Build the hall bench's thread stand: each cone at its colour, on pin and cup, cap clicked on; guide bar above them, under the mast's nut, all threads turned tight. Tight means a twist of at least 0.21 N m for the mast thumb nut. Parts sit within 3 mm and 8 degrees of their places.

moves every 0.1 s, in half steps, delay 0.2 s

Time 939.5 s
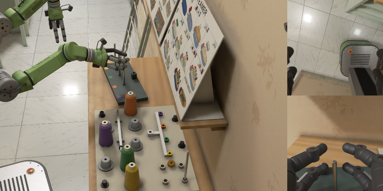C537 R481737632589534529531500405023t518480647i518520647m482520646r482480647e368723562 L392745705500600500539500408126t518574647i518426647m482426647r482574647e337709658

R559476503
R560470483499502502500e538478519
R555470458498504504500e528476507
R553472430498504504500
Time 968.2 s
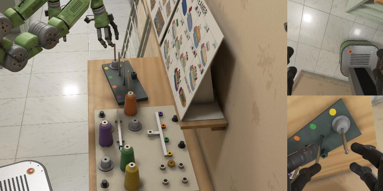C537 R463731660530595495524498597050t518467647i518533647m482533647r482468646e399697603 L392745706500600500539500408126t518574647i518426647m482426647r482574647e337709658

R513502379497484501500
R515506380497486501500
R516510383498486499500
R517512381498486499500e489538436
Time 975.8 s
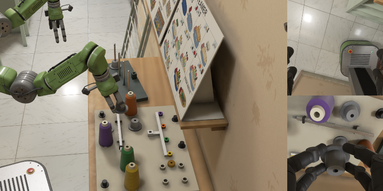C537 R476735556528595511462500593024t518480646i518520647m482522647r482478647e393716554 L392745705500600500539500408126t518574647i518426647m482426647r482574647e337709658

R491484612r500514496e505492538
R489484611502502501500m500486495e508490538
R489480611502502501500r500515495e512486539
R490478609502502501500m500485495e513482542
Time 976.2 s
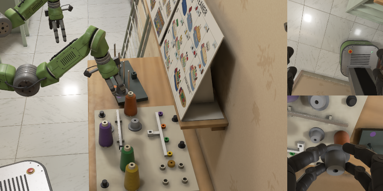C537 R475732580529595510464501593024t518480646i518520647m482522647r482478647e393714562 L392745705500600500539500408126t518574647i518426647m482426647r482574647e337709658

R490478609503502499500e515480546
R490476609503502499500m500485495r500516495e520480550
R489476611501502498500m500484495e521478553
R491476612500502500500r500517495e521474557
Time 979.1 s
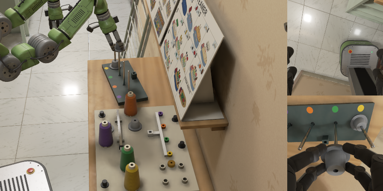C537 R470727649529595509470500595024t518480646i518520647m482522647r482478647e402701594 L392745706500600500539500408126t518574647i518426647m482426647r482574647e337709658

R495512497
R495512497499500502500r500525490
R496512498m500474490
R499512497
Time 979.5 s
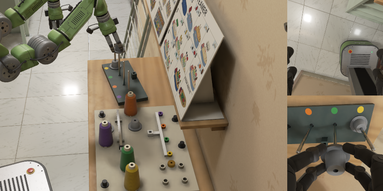C537 R469730649529595510470500595024t518480646i518520647m482522647r482478647e401702594 L392745706500600500539500408126t518574647i518426647m482426647r482574647e337709658

R499514497m500474489
R499512497m500473489
Rr500526489
hold
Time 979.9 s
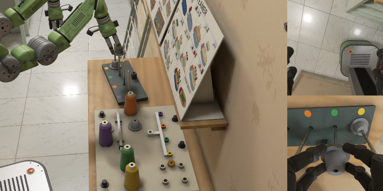C537 R469733649528596509470500595024t518480646i518520647m482522647r482478647e401704594 L392745706500600500539500408126t518574647i518426647m482426647r482574647e337709658

hold
R498516499m500472489
R498534499m500472488r500527489
R497560496
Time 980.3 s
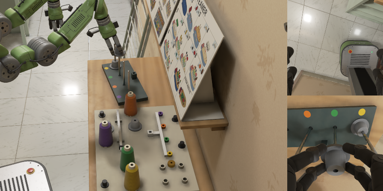C537 R469734649528595509470500595024t518480646i518520647m482522647r482478647e401704593 L392745706500600500539500408126t518574647i518426647m482426647r482574647e337709658

R497576496
R499588497501500498500m500471488r500527488
R498586499r500528488e487546489
R496578498e489540490
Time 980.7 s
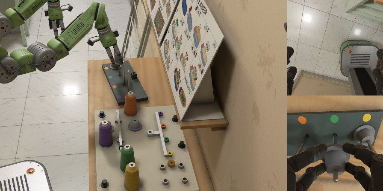C537 R469749649528595509470500595024t518480646i518520647m482522647r482478647e399711592 L392745706500600500539500408126t518574647i518426647m482426647r482574647e337709658

R496562498m500471487e495530493
R499542497m500470487
R499528497t500497500i500503500m500473488r500526488
Rt500491500i500509500m500479490r500520490
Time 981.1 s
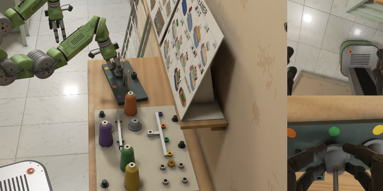C537 R469763649528595509469500595024t518480646i518520647m482522647r482478647e397718590 L392745706500600500539500408126t518574647i518426647m482426647r482574647e337709658

Rt500487500i500513500m500485491r500514492
Rm500487492r500512493
Rt500495500m500489494r500511494
Rm500491496r500509495
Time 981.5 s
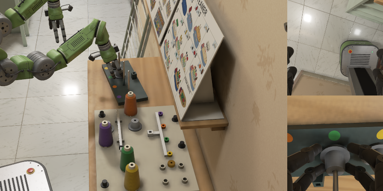C537 R469765649529595509470500595046t518468647i518531647m482521644r482477645e397719590 L392745706500600500539500408126t518574647i518426647m482426647r482574647e337709658

Rm500493497r500508497
Rm500495498r500506498
Rm500497499r500504499
Rm500499500r500502500
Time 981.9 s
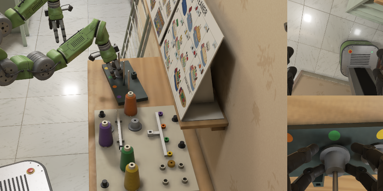C537 R469765649529595509469500595050t518467647i518533647m482522643r482477643e397719590 L392745706500600500539500408126t518574647i518426647m482426647r482574647e337709658

Rm500501501r500500501
Rm500502501r500499501
Rm500504502r500497501
Rm500505502r500496502
Rm500507502r500493502
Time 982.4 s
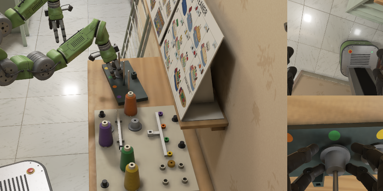C537 R469765649529595509469500595050t518467647i518533647m482525645r482475645e397719590 L392745706500600500539500408126t518574647i518426647m482426647r482574647e337709658

Rm500506501r500494501
Rr500495500
Rr500497500
hold
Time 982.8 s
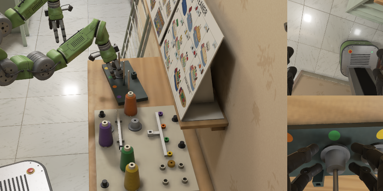C537 R469765649529595509469500595050t518467647i518533647m482532647r482468646e397719590 L392745706500600500539500408126t518574647i518426647m482426647r482574647e337709658

hold
R486486493
R472472488
R462460481500498500500
R462454472500494500500
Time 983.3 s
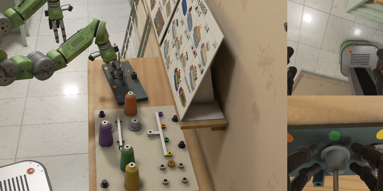C537 R467763649529595510469500595050t518467647i518533647m482532647r482467646e395719589 L392745706500600500539500408126t518574647i518426647m482426647r482574647e337709658

R474456458500486500500
R490464444500478500500
R507472428500472500500
R516476419500466500500
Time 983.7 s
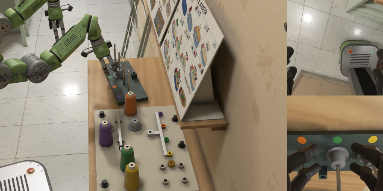C537 R461754642529595512463499593050t518467647i518533647m482532647r482467646e390720583 L392745706500600500539500408126t518574647i518426647m482426647r482574647e337709658

R519476413500462500500
R520476411500462500500
R520474411500462500500
R520472411498462499500
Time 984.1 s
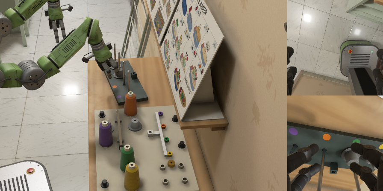C537 R464749626525595519441499581050t518467647i518533647m482532647r482467646e390721573 L392745706500600500539500408126t518574647i518426647m482426647r482574647e337709658

R520472411497462501500
R521474412497462501500e525490472 Le502498501
R522478415500462500500
R523482418500462500500
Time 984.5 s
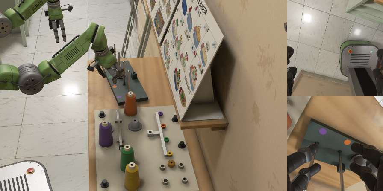C537 R468744608519595525421500562050t518467647i518533647m482533647r482467646e393719567 L392745705500600500539500408126t518574647i518426647m482426647r482574647e337709658

R527486420500462500500
R530490423498464499500
R532496427498464499500e541470476
R536502428497462501500
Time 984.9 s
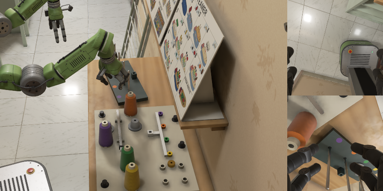C537 R474740591512595530407500538050t518467647i518533647m482533647r482467646e400715561 L392745705500600500539500408126t518574647i518426647m482426647r482574647e337709658

R539506430498462499500
R540512433498462499500
R541514436499464497500
R542518438501464498500
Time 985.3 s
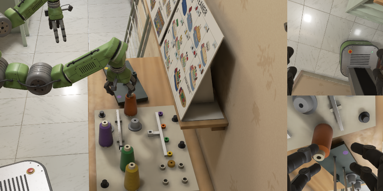C537 R482741577503595531401499511050t518467647i518533647m482533647r482467646e410710555 L392745705500600500539500408126t518574647i518426647m482426647r482574647e337709658

R543522441499464497500
R540526446498466499500
R531534455498472499500
R521540466499478497500
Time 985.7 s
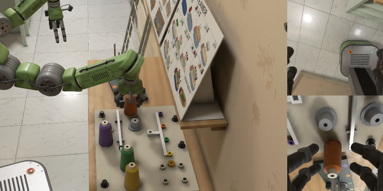C537 R491746564494595531401500484050t518467647i518533647m482533647r482467646e421706550 L392745705500600500539500408126t518574647i518426647m482426647r482574647e337709658

R513542479499488497500
R504536491499496497500
R498522499
hold
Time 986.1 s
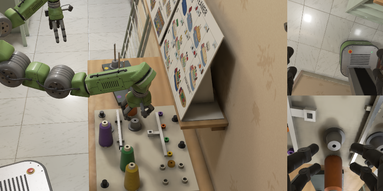C537 R495754558490595530405499470050t518467647i518533647m482533647r482467646e426708547 L392745705500600500539500408126t518574647i518426647m482426647r482574647e337709658

hold
hold
hold
hold
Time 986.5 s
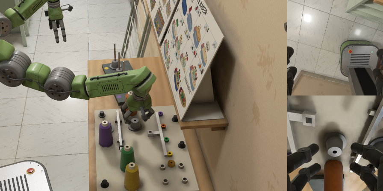C537 R495756558491595530404500471050t518467647i518533647m482533647r482467646e425709548 L392745705500600500539500408126t518574647i518426647m482426647r482574647e337709658

R499498502
R498498504
hold
hold
hold
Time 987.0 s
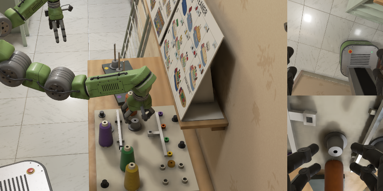C537 R496756558491595530404500471050t518467647i518533647m482533647r482467646e425709548 L392745705500600500539500408126t518574647i518426647m482426647r482574647e337709658

R497514501498498499500
R497532501
R495544502
R497544501
R497538501
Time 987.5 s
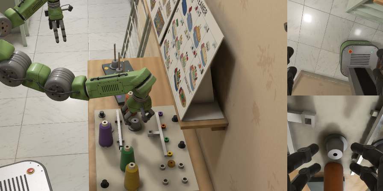C537 R495761558490595529405500470050t518467647i518533647m482533647r482467646e425712548 L392745705500600500539500408126t518574647i518426647m482426647r482574647e337709658

R498526499
hold
R496502500
hold
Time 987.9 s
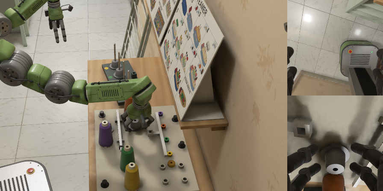C537 R496768558490595529405500470050t518467647i518533647m482533647r482467646e425714548 L392745705500600500539500408126t518574647i518426647m482426647r482574647e337709658

Rt500503500i500497500m500497500r500502500
Rt500508500i500491500m500492500r500508500
Rt500512500i500488500m500488500r500512500
Rt500505500i500496500m500496500r500505500
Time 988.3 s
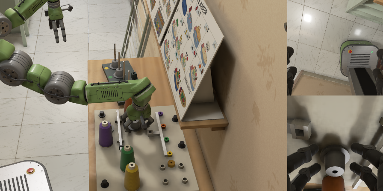C537 R495768558491595529405500470047t518469647i518532647m482531647r482468646e424714548 L392745705500600500539500408126t518574647i518426647m482426647r482574647e337709658

Rt500510497i500485495m500485496r500514496
Rt500520492i500470487m500469487r500530488
Rt500530485i500458476m500457476r500543477
Rt500520490i500472484m500460478r500539479
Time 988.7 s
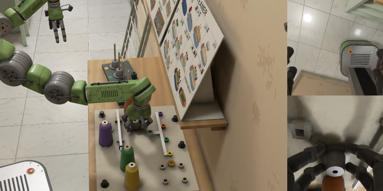C537 R495768558491595529405500470021t518481645i518518645m482523646r482477646e424714548 L392745705500600500539500408126t518574647i518426647m482426647r482574647e337709658

Rt500488506i500518508m500499501r500502501
Rt500487506i500519509m500498501
Rr500503502
hold
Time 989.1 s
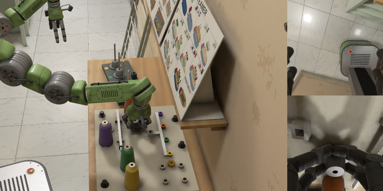C537 R495768558491595529405500470003t518488644i518507641m482523647r482477646e424714548 L392745705500600500539500408126t518574647i518426647m482426647r482574647e337709658

Rm500495499r500506499
R497498501m500494499
R497482501t500501500r500507498
R499460502500502500500m500493498r500507498
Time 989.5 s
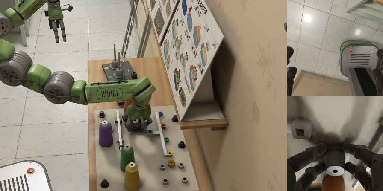C537 R495768558491595529405500470025t518479647i518520647m482523647r482477648e424714548 L392745705500600500539500408126t518574647i518426647m482426647r482574647e337709658

R501436507500508500500r500508498
R504424515500516500500m500492498
R505422525500526500500m500491498r500509498
R509426531500534500500m500491497r500509497
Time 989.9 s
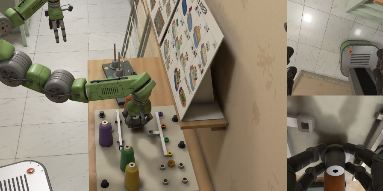C537 R496759559492595529404500473024t518480647i518520647m482523648r482477648e425711549 L392745705500600500539500408126t518574647i518426647m482426647r482574647e337709658

R506434537500536500500m500490497r500510497
R503438544502538501500
R496444552502538501500m500489497r500510497
R491452558502538501500r500511496
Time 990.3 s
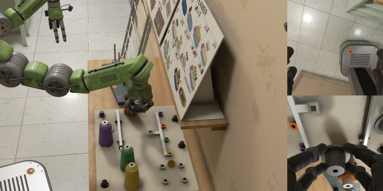C537 R498745566500595530400501497024t518480647i518520647m482523647r482477648e423706552 L392745705500600500539500408126t518574647i518426647m482426647r482574647e337709658

R485456566500538500500
R479460572500538500500m500488496r500512496
R473464576500538500500m500487496r500512496
R470468579501538503500
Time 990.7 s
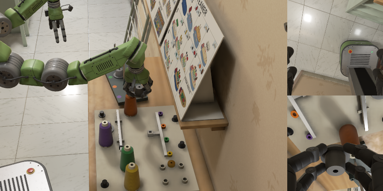C537 R496735578508595529403501525024t518480647i518520647m482523647r482478647e419705558 L392745705500600500539500408126t518574647i518426647m482426647r482574647e337709658

R468470582501538503500m500486496r500513496
R467474584502540501500e475502541
R466476586500540500500m500486495r500514495e476504544
R463476587500538500500m500485495e478500545
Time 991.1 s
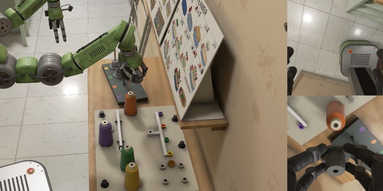C537 R491729595516595526414500551024t518480647i518520647m482523647r482478647e413704566 L392745705500600500539500408126t518574647i518426647m482426647r482574647e337709658

R462476584500536500500
R462482584502536501500m500484495r500515495
R463486578502536501500m500484494
R466492568500532500500
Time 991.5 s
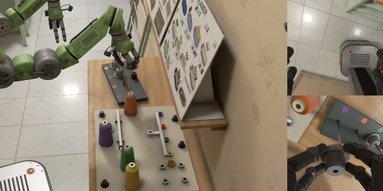C537 R484724613523595521431501572024t518480647i518520647m482522647r482478647e408704576 L392745705500600500539500408126t518574647i518426647m482426647r482574647e337709658

R470502556500526500500m500483494r500516495
R476508544502520501500m500483494
R482514527502512501500r500517495
R487516516500508500500m500482494r500517494
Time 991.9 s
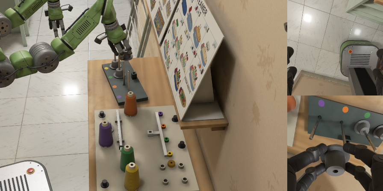C537 R478724627526595515448501586024t518480647i518520647m482522647r482478647e404703582 L392745706500600500539500408126t518574647i518426647m482426647r482574647e337709658

R492516507r500518494
R495510502
R498506499m500481494r500519494
Rm500481493
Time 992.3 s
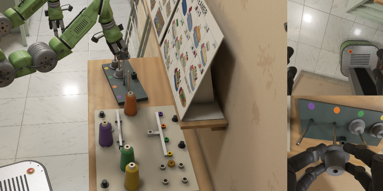C537 R476727630527595514453501588024t518480647i518520647m482522647r482478647e402704583 L392745706500600500539500408126t518574647i518426647m482426647r482574647e337709658

Rm500480493r500519493
Rr500520493
hold
Rm500479493
R497498496r500521493
R498498495m500479492r500521492
Rm500478492r500522492
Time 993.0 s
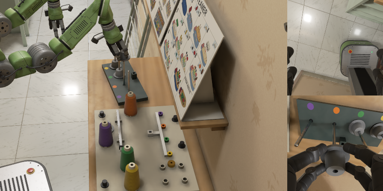C537 R476728630527595514453500588024t518480647i518520647m482522647r482478647e402705583 L392745706500600500539500408126t518574647i518426647m482426647r482574647e337709658

hold
hold
R498504499r500523492
R496508498502500501500m500477492
R497512496m500477491r500523491
